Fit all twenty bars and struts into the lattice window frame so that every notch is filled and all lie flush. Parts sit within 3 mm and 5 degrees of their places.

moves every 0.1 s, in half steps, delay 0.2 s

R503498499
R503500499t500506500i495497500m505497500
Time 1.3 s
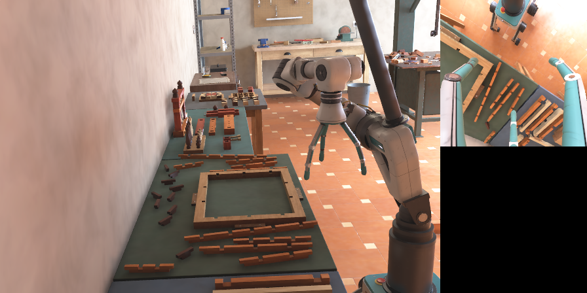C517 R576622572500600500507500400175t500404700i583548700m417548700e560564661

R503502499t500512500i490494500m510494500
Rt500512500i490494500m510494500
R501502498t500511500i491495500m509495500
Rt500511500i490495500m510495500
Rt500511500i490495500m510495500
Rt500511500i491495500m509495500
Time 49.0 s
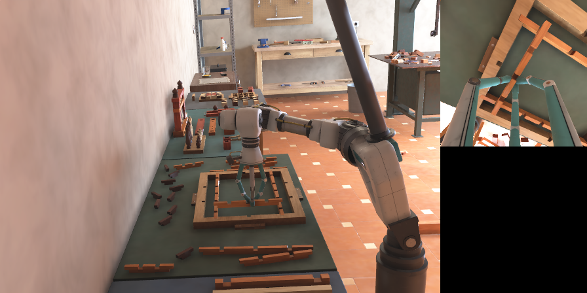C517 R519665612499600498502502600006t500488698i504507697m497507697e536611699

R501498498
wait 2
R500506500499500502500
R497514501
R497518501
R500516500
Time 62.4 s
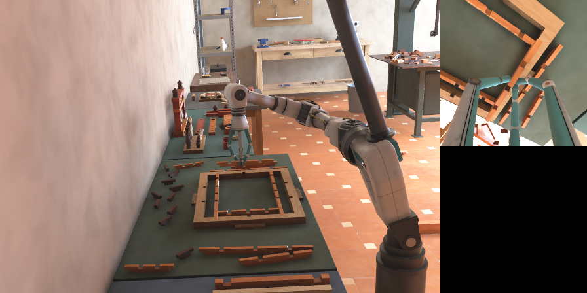C517 R512660701500600497497503600006t500488699i503507698m495507698e589619735

R499518484
R502508492497500501500
R502500496
hold
Ri481480488m520484489
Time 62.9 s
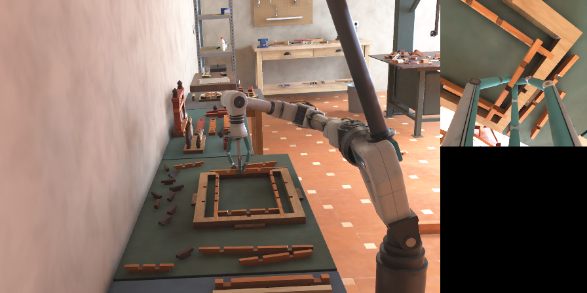C517 R511665693501600496498504600006t500488699i503507698m495507698e586620734

hold
R501502498
R499508502501500503500
R499516502
R499516502
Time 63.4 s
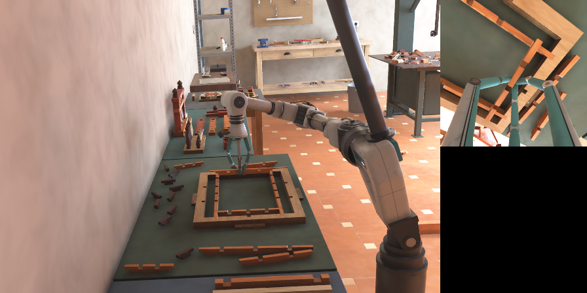C517 R511666693500600495498505600006t500488699i503507698m495507698e587620735

R502514501
R504508500
R505504498
R506502496
R504504497
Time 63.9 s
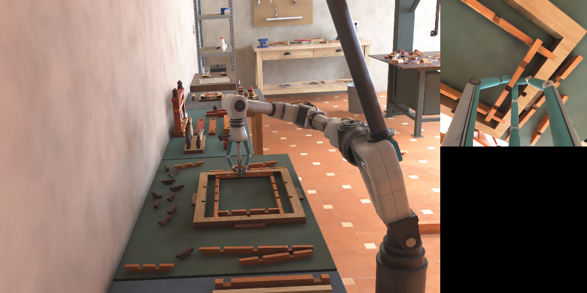C517 R511669694500600495498505600006t500488699i503507698m495507698e588621735

R504506497
R501506498
R501506498
R499504497i482479488m520483489
R500500496
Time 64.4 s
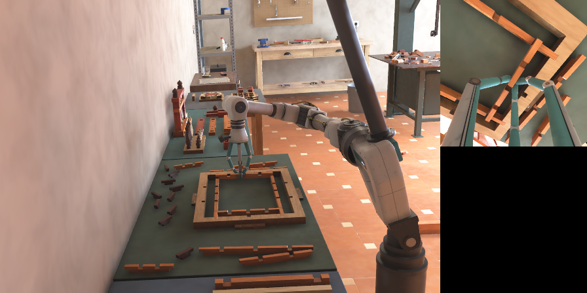C517 R511671694500600495498505600006t500488699i503507698m495507698e589621735

R499500493
R500498491
hold
R503498495
R504498497
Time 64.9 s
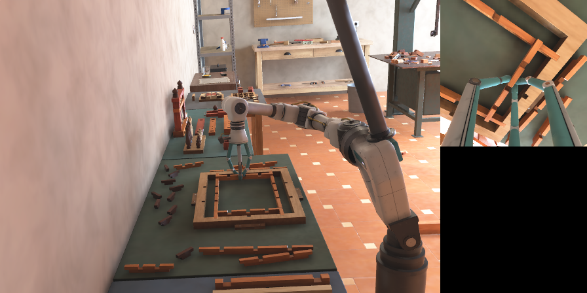C517 R511671693500600495498505600006t500488699i503507697m495506698e588621735

R505498498
R504498500
R504500502
R501500503
R497502501
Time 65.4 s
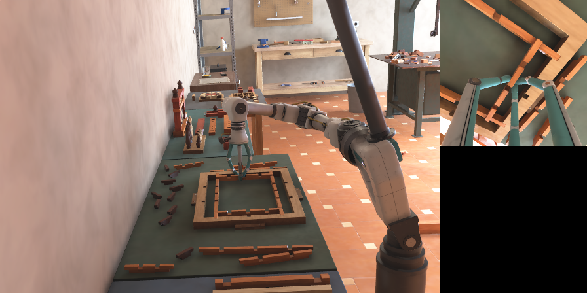C517 R511672693500600495498505600006t500487699i503506697m495506698e589621735

R498502499
R500506496
hold
hold
hold
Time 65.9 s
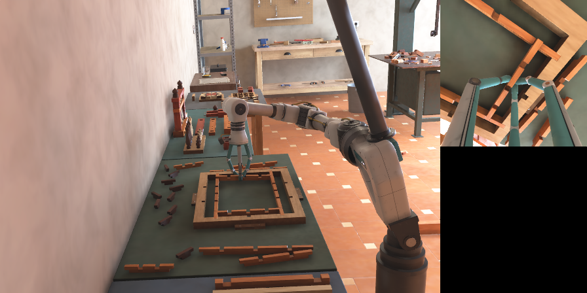C517 R511673693500600495498505600006t500487699i503506697m495506698e589622735

Ri483478488m519484489
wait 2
Rt500513496i491489495m510492495
Rt500501500i499500500m500500501
Rt500499500i501500500m499500500
Rt500498500i501501500m499500500
Rt500498499i502500499m499500499
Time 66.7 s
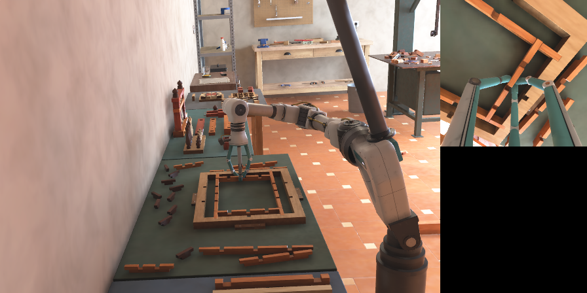C517 R511673693500600495498505600008t500486700i504507698m494507698e589622735

Rt500498500i502501500m498501500
R504498497t500494500i510503501m491503501
Rt500496500i512503501m490503501
Ri510502501m492502501
R501498498i504500501
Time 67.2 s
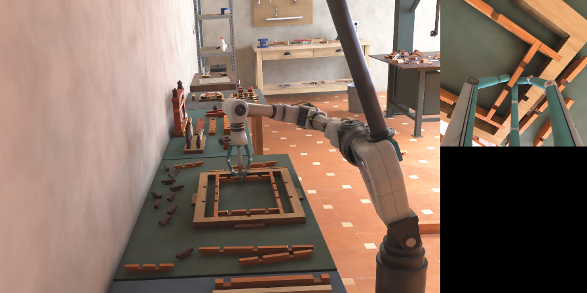C517 R511673693500600495498505600015t500482700i507509698m491509698e589622735

Ri501499501
hold
hold
R503496499500504500500t500499500i501501500m499500500
R502490501500506500500
R502476501500506500500
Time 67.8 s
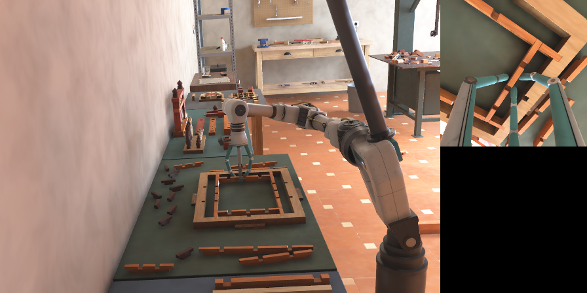C517 R511673693500600495498505600027t500480699i517510700m483511699e589622735

R502458501i501500500
R507438508
R514428521502500501500
R530434551504500500500
R545452579
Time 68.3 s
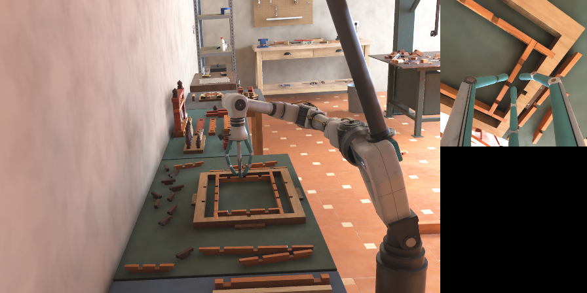C517 R511667694499600495501505600030t500479699i519511700m482511699e588621735

R554476597505500498500
R556496601505500498500
R549516588
R539530569504500500500
R526536542
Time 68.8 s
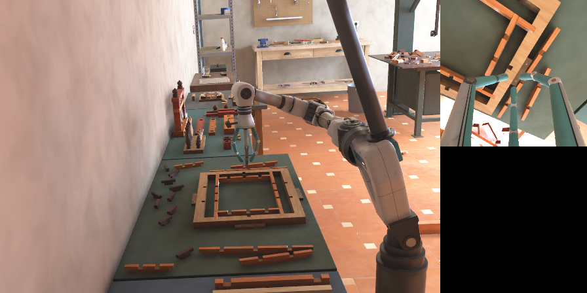C517 R520660712500600498501502600030t500479699i519511700m482511699e599619737

R514534521
R505524507
hold
hold
hold
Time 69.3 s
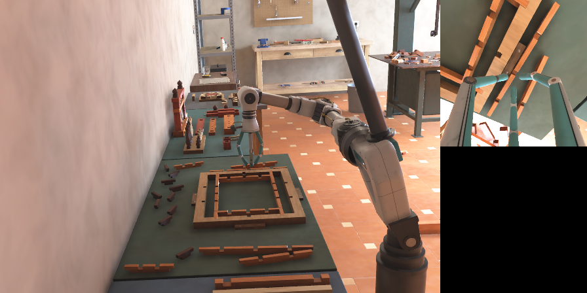C517 R524667720500600500501500600030t500479699i519511700m482511699e608619738

hold
R504514497t500498500i501501500m498501500
R506530496
R506540496
R504536497
R501524498
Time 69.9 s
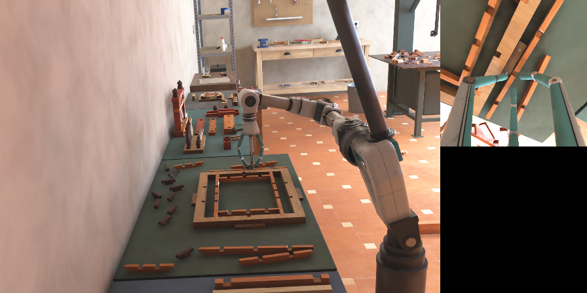C517 R525671720500600500501500600033t500477700i520512700m480512699e610619738

hold
R500512500
hold
Rt500497502
hold
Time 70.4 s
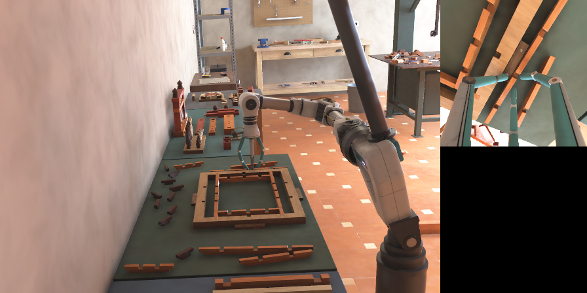C517 R525673719499600499501501600032t500479698i520512700m480512699e611619738

Rt500502502i495497500m504497501
Rt500508501i490494500m509495500
Rt500510501i489494500m510494500
Rt500511501i495497500m505497500
Rt500501500i498498499m501499499
Rt500506497i490493495m509494496
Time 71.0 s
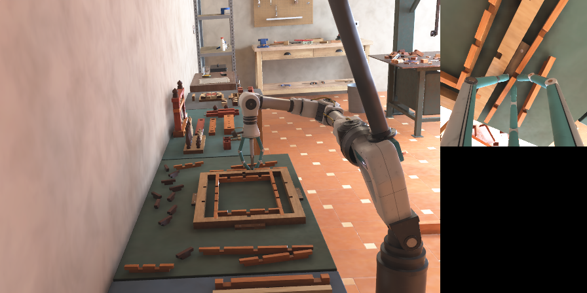C517 R525673719499600498501502600019t500482700i512507700m487508700e610619738

Rt500516493i477486489m522486490
Rt500527489i467480482m532480483
Rt500526490m528482484
Rt500526490i472481484
Rt500525491i473481484
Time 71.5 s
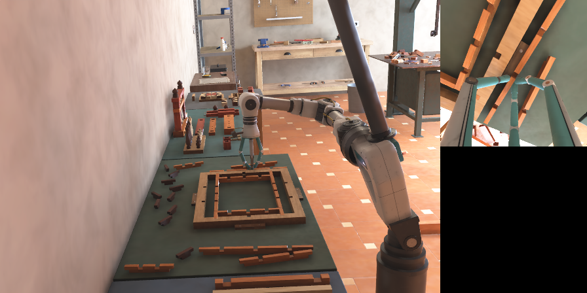C517 R525673719500600499501501600005t500486697i503505697m496505697e611619738

hold
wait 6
R501500503
R503482504
R502462501
R503442499
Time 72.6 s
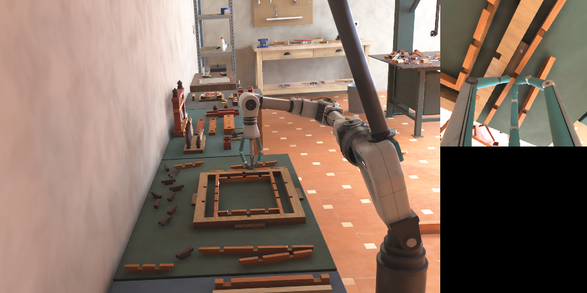C517 R525673719500600499501501600005t500486697i503505697m496505697e610619738

R503442495
R502462496
hold
hold
hold
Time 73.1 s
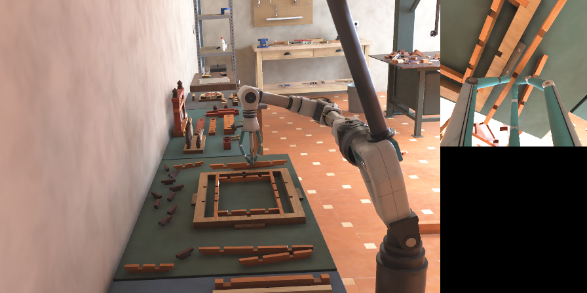C517 R525665720500600500501500600005t500486697i503506697m496506697e608618738

hold
R502510496499500502500
R503522499498500504500
R503530499495500504500
R503530499
R502530496
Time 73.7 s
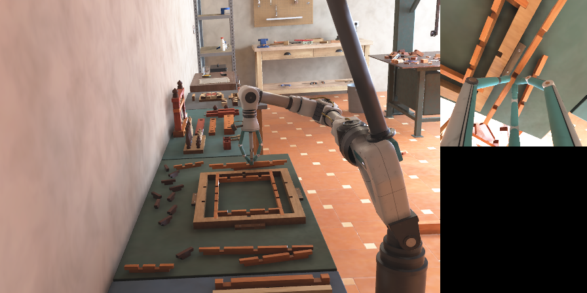C517 R525667720499600499501501600005t500486697i503506697m496506697e610618738

R502526496
R501518498
R501508498
hold
hold
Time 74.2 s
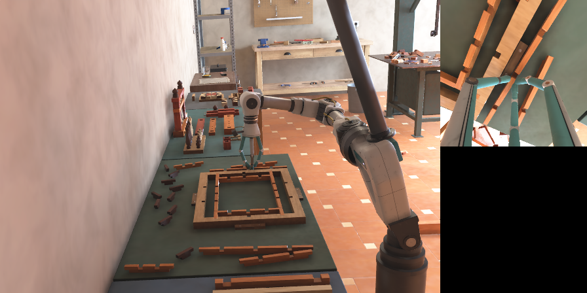C517 R524673719498600498501502600005t500486697i503506697m496506697e612618738

hold
Rt500513496i486490493m514490493
Rt500501500i500500501m500500501
Rt500499500i501500500m499500500
Rt500499500i501501500m499501500
Rt500498500i501500499m499500499
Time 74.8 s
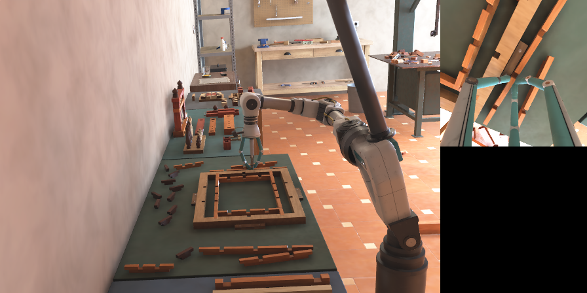C517 R524673719498600498501502600007t500486697i504506698m495506698e612618738

Rt500498499i502501499m498501499
Rt500492501i511504501m490504501
Rt500491502i513505502m489504502
Rt500494502i511503502m490503502
Rt500496502
hold
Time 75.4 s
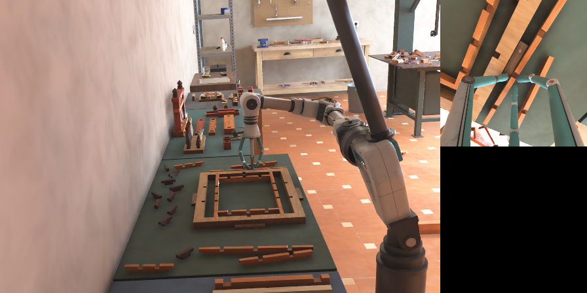C517 R524673719498600498501502600025t500478698i514510698m486510698e612618738

Rt500496501i501500500m499500500
Rt500496501m499500500
Rt500495501
hold
Rt500494501
Rt500494502
R503498499
R502498501503500499500t500494502
R501504498504502497500
R501512494506500496500t500495501
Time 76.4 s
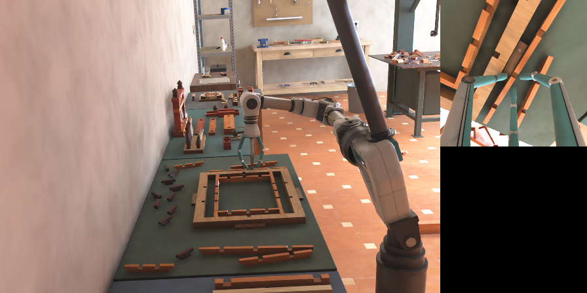C517 R524673720498600497501503600033t500476699i519511699m481511699e612618738

R502514492505500496500t500495501
hold
hold
Rt500492502
Rt500491502
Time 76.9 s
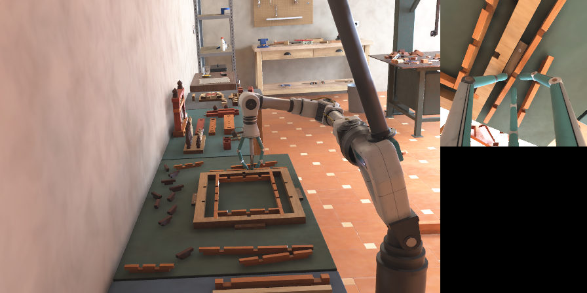C517 R524673720499600499501501600033t500477699i519511699m481511699e610618738

hold
R504516497505500498500t500502501i496497500m504497500
R503524495508502497500t500509501i491494500m509495500
R502528496t500509501i490494500m510494500
Rt500509501i496498500m504498500
R502528505t500499501i497498499m503497499
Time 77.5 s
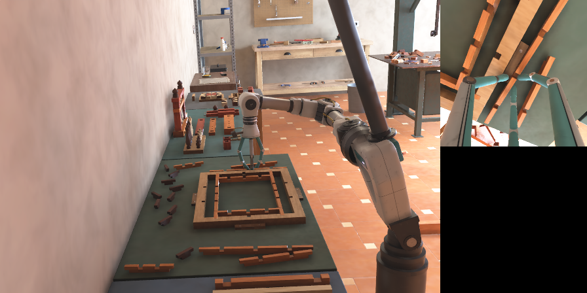C517 R524673718499600499501501600021t500482698i514508699m486509700e610619738

Rt500507498i486491494m513490494
Rt500517494i474483487m526483487
Rt500525490i465479481m533478481
Rt500523492i473480484m526480484
Rm526481485
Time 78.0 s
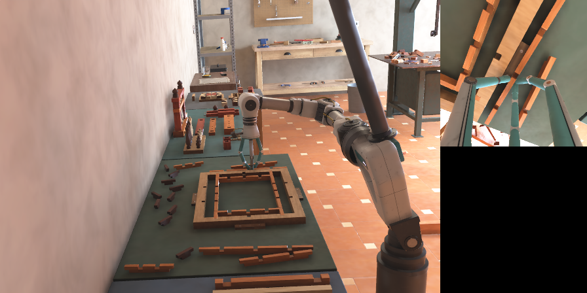C517 R524674719500600500502500600007t500486696i505507697m496507697e610619738

hold
hold
R504512505
R503494504
R503474504
R504454502
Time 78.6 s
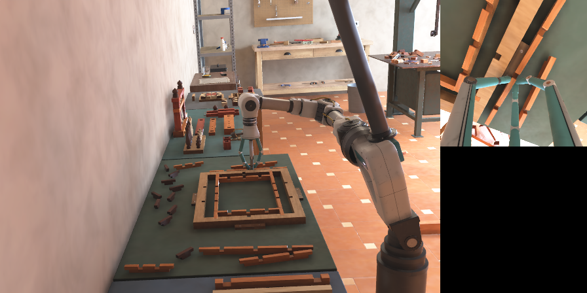C517 R524674719500600500502500600006t500487695i504506697m497506696e610619738

R504448497
R503460495
hold
R502492496
hold
